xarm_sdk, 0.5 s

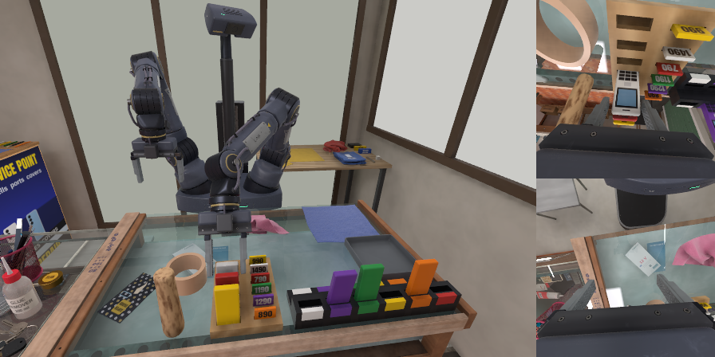R 387 -183 1101, 0 0 -100, 0 100 0, 110. L 690 34 1019, 57 3 -82, -6 100 0, 57. Base. Camera 1100 83 1405, -91 8 -40, 8 100 2
right.set_servo_cartesian([386.8, -183.0, 1101.1, 180.0, -0.1, -180.0])
right.set_gripper_position(850)
left.set_servo_cartesian([690.1, 33.8, 1019.0, -180.0, 35.0, -176.7])
left.set_gripper_position(444)
base.move(0.0, 0.0, 0.0)

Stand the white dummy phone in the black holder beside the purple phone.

right.set_servo_cartesian([386.9, -183.2, 1101.0, 180.0, 0.0, -179.9])
left.set_servo_cartesian([690.5, 34.6, 1019.1, -179.9, 35.0, -176.7])
left.set_gripper_position(406)
base.move(0.0, 0.1, 0.0)
